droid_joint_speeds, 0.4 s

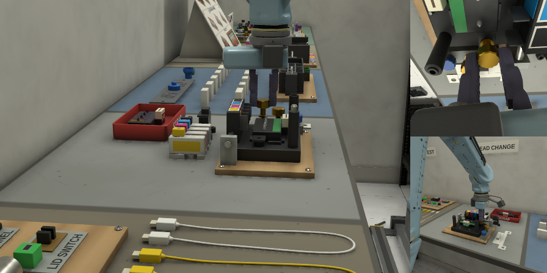R joints 4 10 -2 121 -15 58 -120, 437 -35 929, 0 0 -100, 99 15 0, 20. Torso joints 399. Base. Camera 406 961 1141, 13 -95 -27, -99 -14 -1

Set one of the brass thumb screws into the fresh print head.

[-0.03, 0.01, -0.03, 0.01, 0.01, -0.02, 0.22, 1.00, 0.000, 0.000, 0.000, 0.000]
